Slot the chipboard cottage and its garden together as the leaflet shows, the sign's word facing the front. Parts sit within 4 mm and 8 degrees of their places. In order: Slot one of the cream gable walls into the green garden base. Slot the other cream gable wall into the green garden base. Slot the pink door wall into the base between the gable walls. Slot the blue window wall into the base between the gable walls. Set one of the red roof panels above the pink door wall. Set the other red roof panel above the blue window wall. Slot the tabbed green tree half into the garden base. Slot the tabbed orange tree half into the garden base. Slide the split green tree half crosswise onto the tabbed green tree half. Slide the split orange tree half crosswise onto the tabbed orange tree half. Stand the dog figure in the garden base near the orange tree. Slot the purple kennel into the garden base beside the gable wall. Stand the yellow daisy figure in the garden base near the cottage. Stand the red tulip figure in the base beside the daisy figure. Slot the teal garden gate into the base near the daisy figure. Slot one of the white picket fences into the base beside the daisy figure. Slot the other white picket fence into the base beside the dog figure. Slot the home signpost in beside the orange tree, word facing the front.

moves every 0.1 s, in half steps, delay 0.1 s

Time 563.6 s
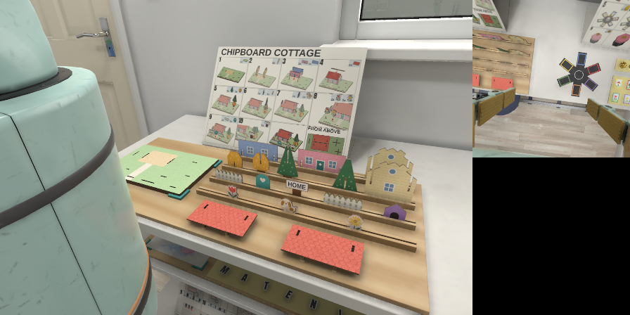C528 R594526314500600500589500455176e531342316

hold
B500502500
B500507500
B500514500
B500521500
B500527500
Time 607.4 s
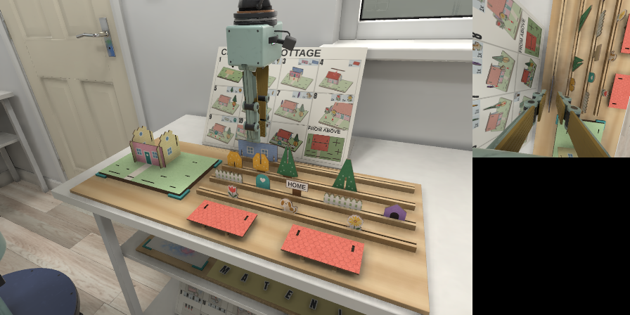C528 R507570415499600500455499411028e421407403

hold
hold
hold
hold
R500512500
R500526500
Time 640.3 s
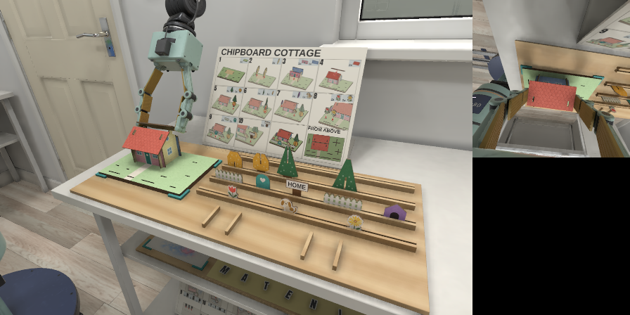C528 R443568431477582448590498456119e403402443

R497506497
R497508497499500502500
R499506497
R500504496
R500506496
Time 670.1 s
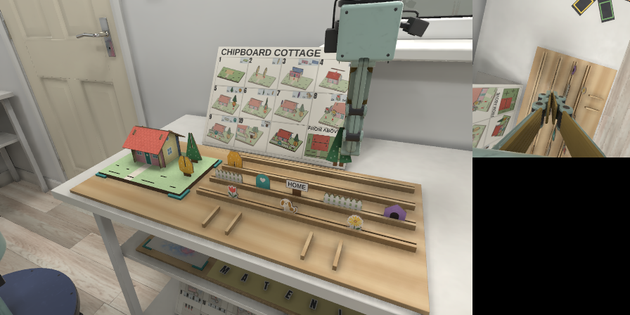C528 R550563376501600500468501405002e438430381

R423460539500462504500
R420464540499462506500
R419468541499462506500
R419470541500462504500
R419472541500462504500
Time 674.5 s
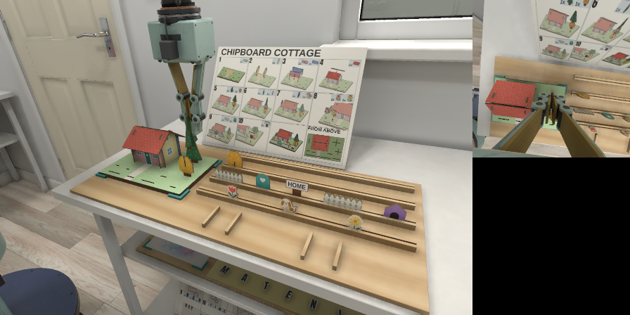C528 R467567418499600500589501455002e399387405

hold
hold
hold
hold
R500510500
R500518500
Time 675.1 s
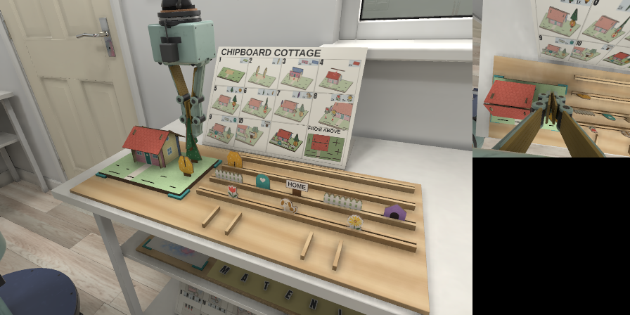C528 R467568418499600500589501455002e400388405

R500530500
R500532500
R500532500
R500526500
R500518500
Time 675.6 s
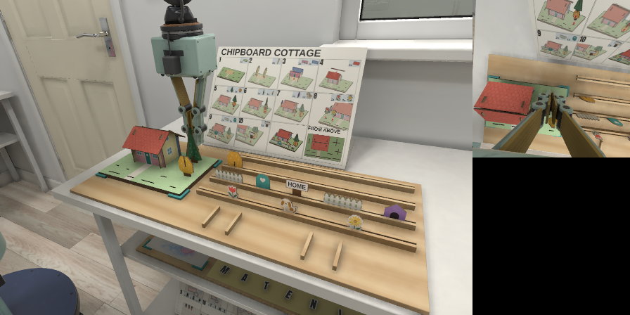C528 R467575418499600500589501455002e405392406

R500510500
hold
hold
hold
R500502500500500500510
R500502500500500500503
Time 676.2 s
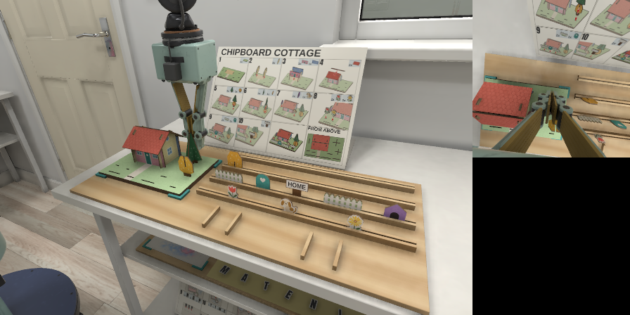C528 R467577418499600500589501455002e406393407

R500494500
R500478500
R500452500
R500424500
R500408500500504500520
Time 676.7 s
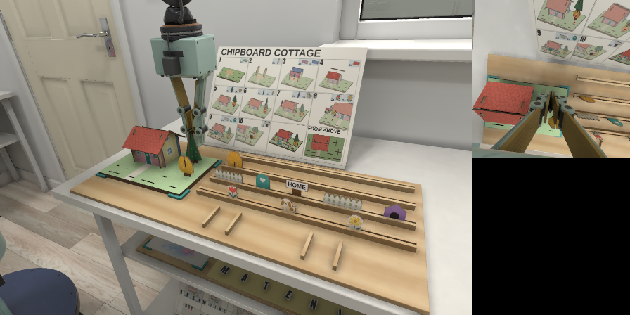C528 R467574418499600500589501455008e403390406

R500410500499514502500
R505434498499524502500
R514464493501532503500
R523490488501538503500
R526508485499540502500
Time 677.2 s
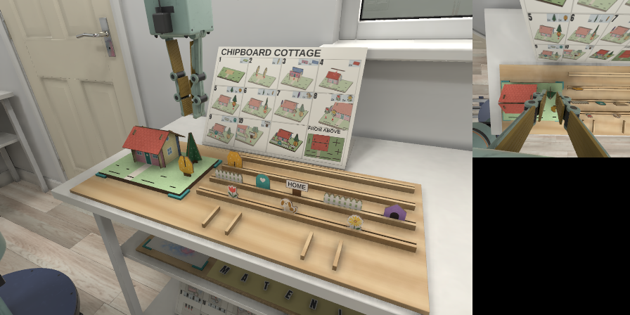C528 R468554418500600500583500444026e391381403

R526518485499540502500
R526520485500540500500
R524518484498540499500
R525518487499538497500
R525520487499538497500
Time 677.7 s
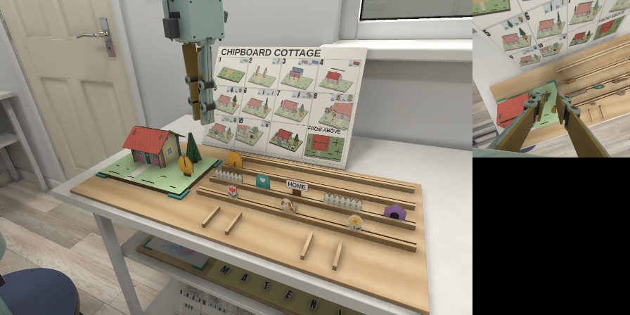C528 R475556414498600501557501418028e398385401

R523518486499538497500
R525520487498538499500
R526518485500540500500
R526518485501540498500
R523518486499538497500
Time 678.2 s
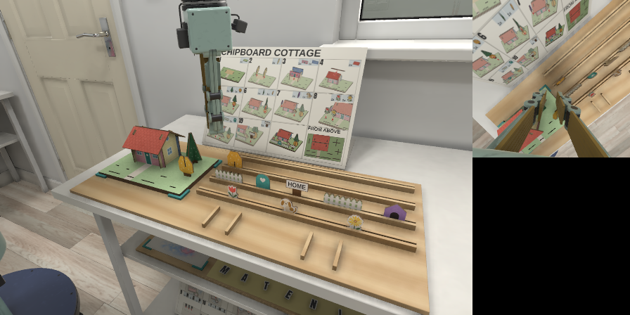C528 R482561411498600500524500403028e404390400

R526518489499538497500
R527518488499538497500
R526516485499538497500
R527518488501540498500
R525516487501538498500
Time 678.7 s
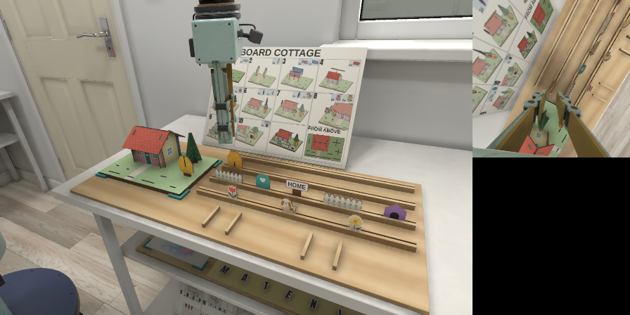C528 R489567407499600500484500401028e410395398

R524516489499534497500
R524516491498528499500
R520514493500520500500
R513510495501510498500
R505504498
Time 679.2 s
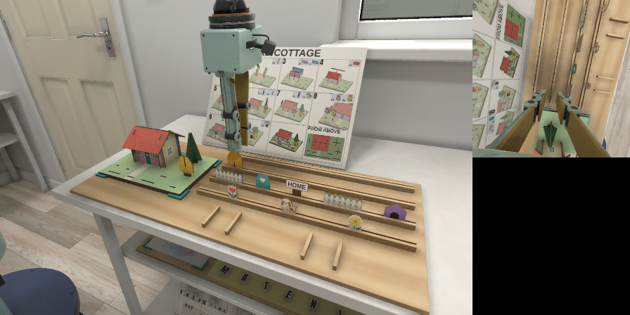C528 R495571404499600500456500410028e415401396

R503502499
hold
R500500500
hold
hold
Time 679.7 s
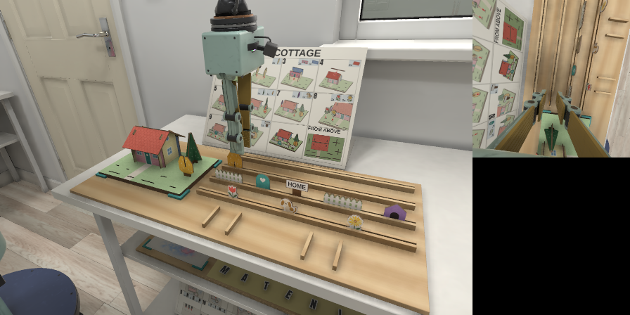C528 R496571403500600501455501411028e416401396

hold
R500514500
R500528500
R500546500
R500550500
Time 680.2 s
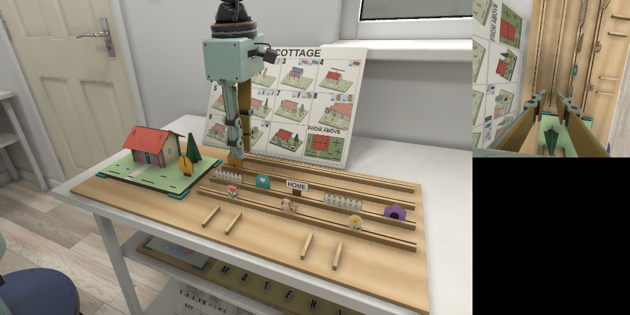C528 R496575403500600501455500411028e417402396

R502542501
R500526500
hold
R500502500
hold
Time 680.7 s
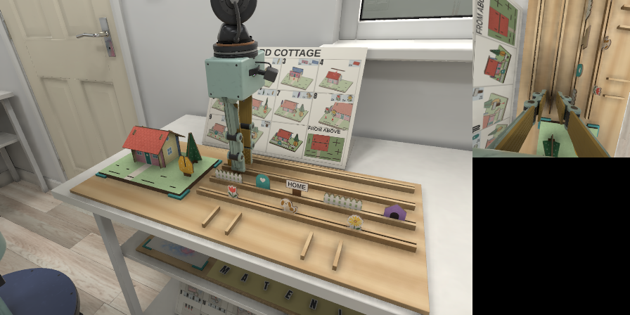C528 R496583403500600501455500411028e422407397

R500500500500500500472
hold
hold
hold
hold
hold
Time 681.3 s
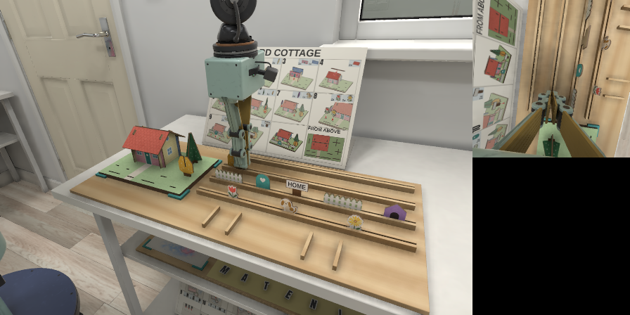C528 R496583403500600501455501411003e422407397

hold
hold
R500486500
R498470499500498500500
R497450501500490500500
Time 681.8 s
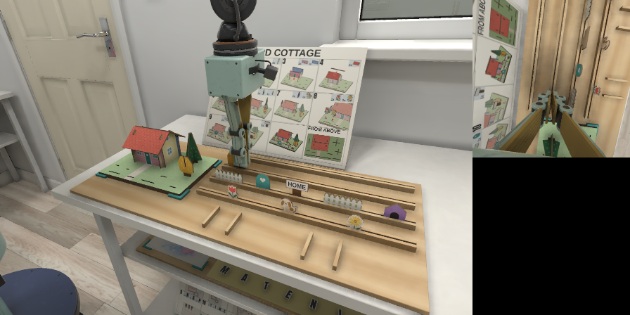C528 R496581403500600501455500411002e421407397

R495446502500480500500
R487454501499472502500
R478470499499464502500
R472480499499460502500
R470482498499460502500
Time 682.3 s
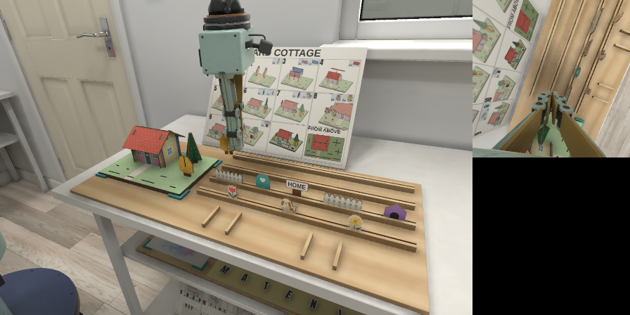C528 R493570403500600500478500402002e414399396

R468482497499462502500
R469484496499462502500
R469482496499462502500
R468484497499462502500
R468484497499460502500
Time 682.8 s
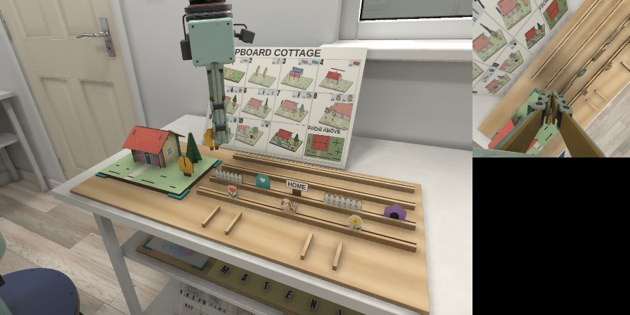C528 R485566402501600500514500401002e407393396

R468482497499460502500
R469484496501462503500
R469484496501462503500
R468484497499462502500
R468486497499462502500
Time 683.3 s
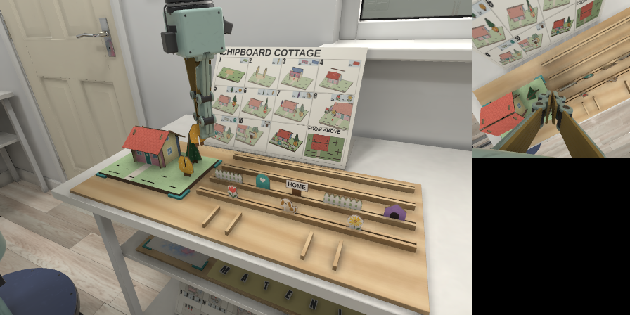C528 R476561402501600500549500413002e400387395

R468486497499460502500
R467488497499460502500
R468492499499462502500
R467498501499462502500
R479512504499462502500
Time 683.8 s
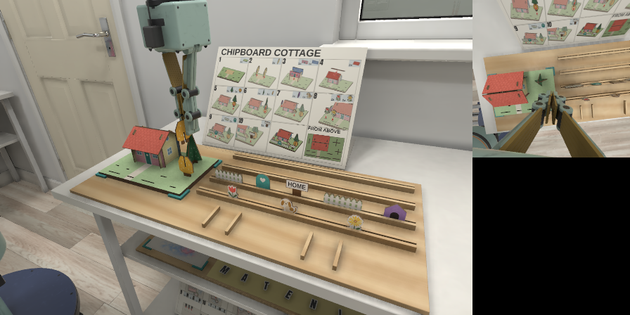C528 R467558401501600500577499436002e394382395

R489526504499468502500
R499532502498478504500
R502528501499488502500
R502516501
hold
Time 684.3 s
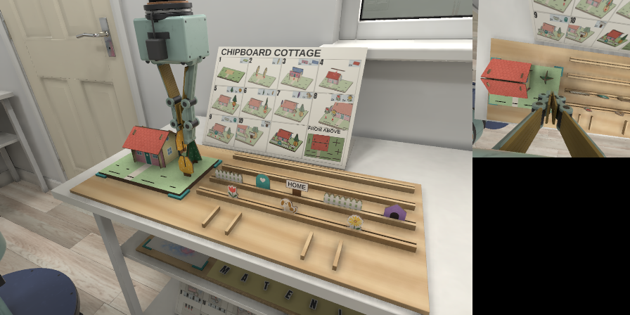C528 R466564402499600499589500455002e397384396

hold
hold
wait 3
R500508500
R500516500
R500524500
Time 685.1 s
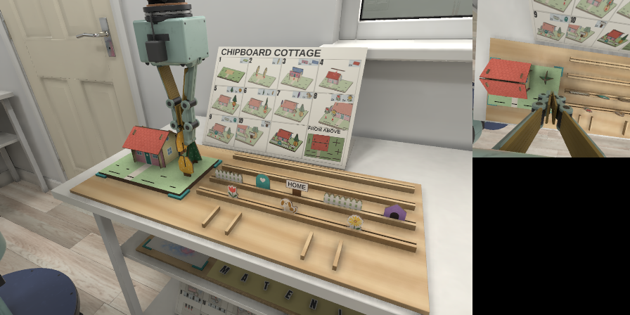C528 R465565402500600499589500454002e397385396

R500524500501500498500
R502528501
R500528500
R500520500
hold
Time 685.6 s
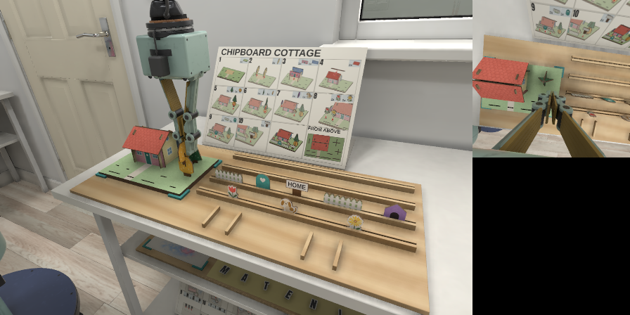C528 R466571402500600499589500454002e402388396

hold
hold
hold
R500500500500504500500
R500502500500506500500
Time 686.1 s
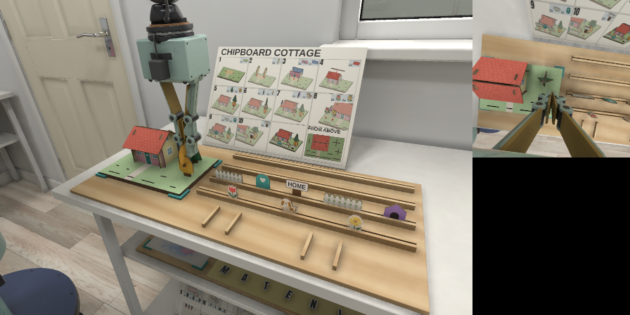C528 R466573402500600499589499454002e402389397

R500506500
R500510500500502500500
hold
hold
R498500499
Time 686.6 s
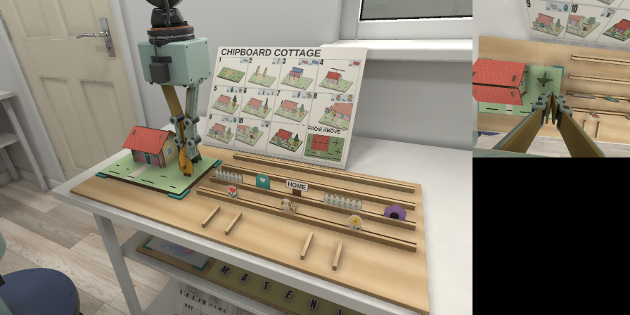C528 R466574402500600499587499452002e404390397

hold
hold
hold
R502508501
R502518501
R500526500
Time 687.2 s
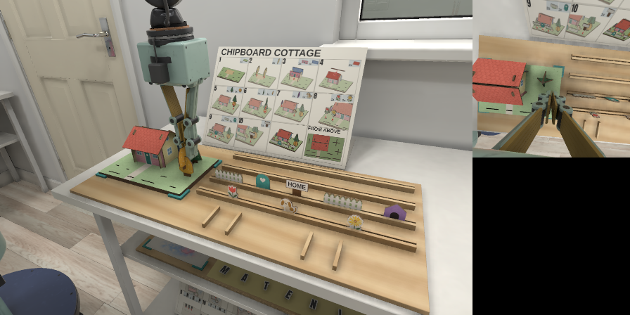C528 R465575402500600499587499452002e404390397

R500524500
R500518500
R500512500
hold
hold
